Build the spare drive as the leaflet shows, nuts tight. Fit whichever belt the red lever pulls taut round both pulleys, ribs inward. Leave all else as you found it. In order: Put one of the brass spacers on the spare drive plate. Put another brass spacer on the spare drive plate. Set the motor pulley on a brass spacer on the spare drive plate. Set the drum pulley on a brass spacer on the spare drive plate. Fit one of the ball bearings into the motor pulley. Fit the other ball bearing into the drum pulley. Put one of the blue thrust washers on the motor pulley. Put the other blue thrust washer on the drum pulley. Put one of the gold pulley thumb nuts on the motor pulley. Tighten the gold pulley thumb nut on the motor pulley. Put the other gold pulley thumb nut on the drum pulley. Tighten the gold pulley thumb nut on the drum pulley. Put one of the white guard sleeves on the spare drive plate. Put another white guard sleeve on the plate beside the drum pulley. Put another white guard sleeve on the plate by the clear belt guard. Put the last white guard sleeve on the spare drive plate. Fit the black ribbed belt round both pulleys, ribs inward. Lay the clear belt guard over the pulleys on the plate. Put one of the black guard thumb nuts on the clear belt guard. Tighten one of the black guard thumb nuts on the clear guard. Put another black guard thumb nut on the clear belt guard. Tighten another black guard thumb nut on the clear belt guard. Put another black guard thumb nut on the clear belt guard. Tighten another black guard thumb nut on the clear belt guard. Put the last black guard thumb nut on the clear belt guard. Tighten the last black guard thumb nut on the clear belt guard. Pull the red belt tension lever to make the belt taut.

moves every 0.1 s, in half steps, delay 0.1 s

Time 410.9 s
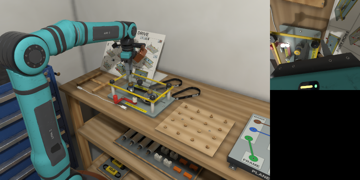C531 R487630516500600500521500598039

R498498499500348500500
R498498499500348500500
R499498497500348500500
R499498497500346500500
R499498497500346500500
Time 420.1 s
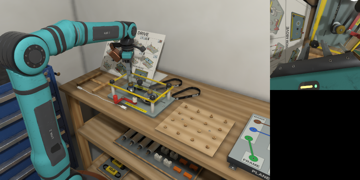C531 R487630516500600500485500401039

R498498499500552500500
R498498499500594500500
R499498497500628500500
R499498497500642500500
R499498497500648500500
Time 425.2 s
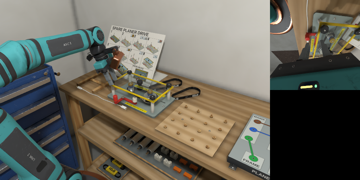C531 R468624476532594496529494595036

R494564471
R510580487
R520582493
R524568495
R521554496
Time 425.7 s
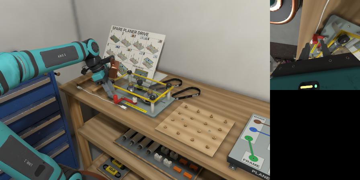C531 R467636470537593495513500599036

R514532496
hold
R501504498
hold
hold
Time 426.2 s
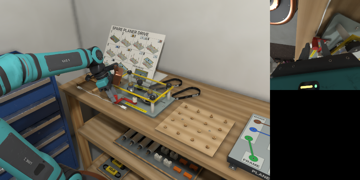C531 R470643469537593495513500599036

hold
R500498500501500498464
hold
hold
R498498499500500500500
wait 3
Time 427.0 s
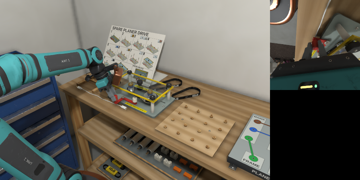C531 R470643469537593495513500599022

R502498497500494500500
R505498496500486500500
R510498490500470500500
R516498488500456500500
R522498485500442500500
R530498485501432498500
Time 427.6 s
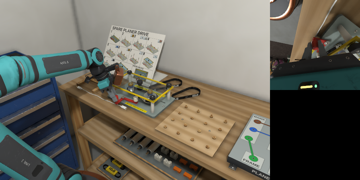C531 R471643468537593501497500600022

R533498487501428498500
R531498490501426498500
R528498495500428500500
R524498498499432502500
R521498500499442502500
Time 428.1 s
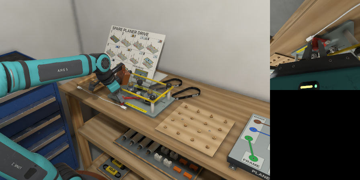C531 R479643466533592518451500587022

R515498502499452502500
R511498502500462500500
R506498501500472500500
hold
hold
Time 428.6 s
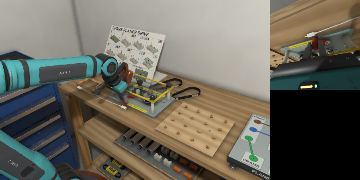C531 R482643466526593527428500570022

hold
R499498502
hold
hold
hold
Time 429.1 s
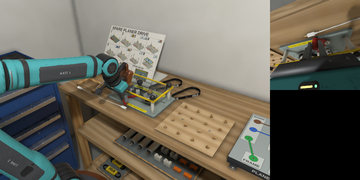C531 R482643466526593527427500569022

hold
R497496501500498500540
R497488498500498500540
R490464490500498500540
R485438482499500502519
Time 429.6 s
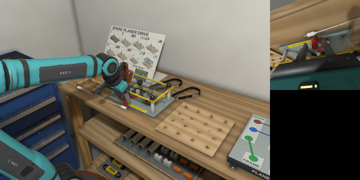C531 R481641466526593527427500568069

R483408481496500502500
R491392488492500507500
R513390505486498513500
R534394524480496519500
R553400540475496523500
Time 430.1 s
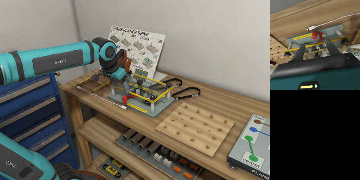C531 R481622465521595522426500567070

R561402547472496525500
R563402548472496525500
R561406547472496525500
R552420539476496521500
R540438530481498517500
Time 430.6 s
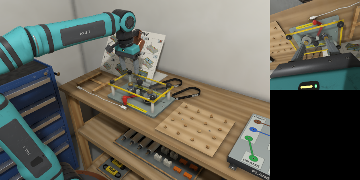C531 R492606473506600506424500565070

R522462517
hold
hold
hold
hold
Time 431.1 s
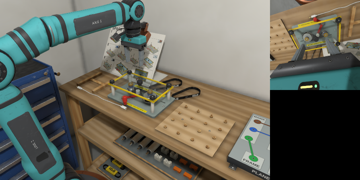C531 R496600477500600500424500565070

hold
hold
hold
hold
hold
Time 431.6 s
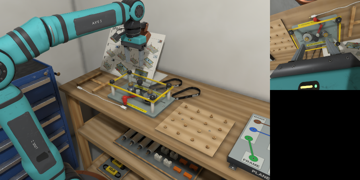C531 R496600477500600500424500565070

hold
hold
hold
hold
hold
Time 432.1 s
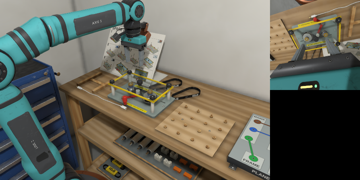C531 R496600477500600500424500565070

hold
hold
hold
hold
hold
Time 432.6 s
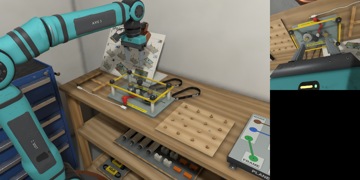C531 R496600477500600500424500565070

hold
hold
hold
hold
hold
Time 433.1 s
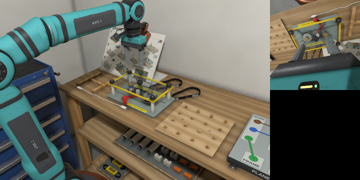C531 R496600477500600500424500565070

hold
hold
hold
hold
hold
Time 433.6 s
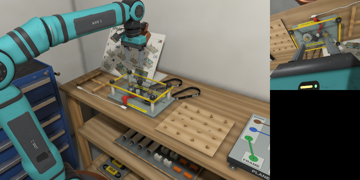C531 R496600477500600500424500565070

hold
hold
hold
hold
hold
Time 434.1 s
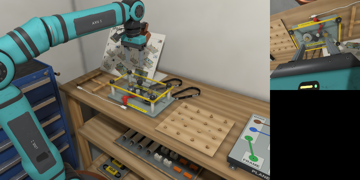C531 R496600477500600500424500565070

hold
hold
hold
hold
hold
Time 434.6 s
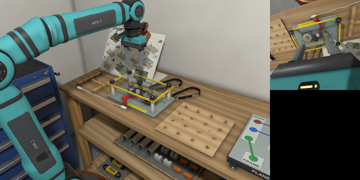C531 R496600477500600500424500565070

hold
hold
hold
hold
hold
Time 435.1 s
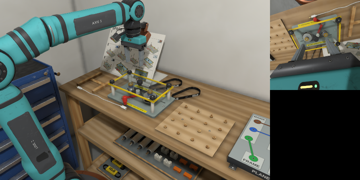C531 R496600477500600500424500565070

hold
hold
hold
hold
hold
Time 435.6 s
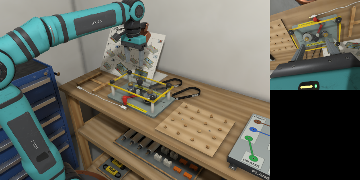C531 R496600477500600500424500565070

hold
hold
hold
hold
hold
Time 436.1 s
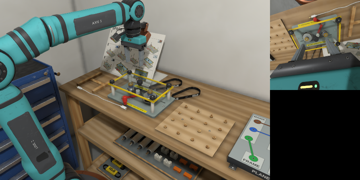C531 R496600477500600500424500565070

hold
hold
hold
hold
hold
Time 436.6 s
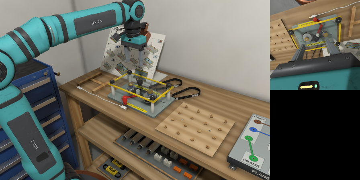C531 R496600477500600500424500565070

hold
hold
hold
hold
hold
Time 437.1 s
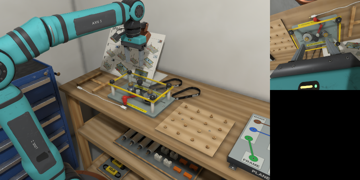C531 R496600477500600500424500565070

hold
hold
hold
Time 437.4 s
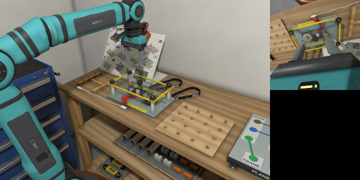C531 R496600477500600500424500565070

hold
hold
hold
hold
hold
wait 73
done
